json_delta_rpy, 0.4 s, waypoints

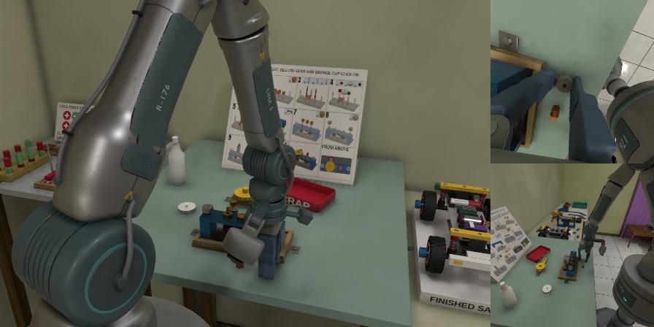R 319 -257 12, 0 0 -100, -94 35 0, 30. Base. Camera -412 -162 579, 91 -6 -40, -7 -100 0

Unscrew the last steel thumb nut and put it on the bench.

{"arm": {"position": {"x": 3.2, "y": 6.6, "z": 111.5}, "rotation": {"roll": -0.1, "pitch": -0.1, "yaw": -0.5}}, "base": {"forward": 0.0, "left": -0.2, "turn_left": 0.0}}
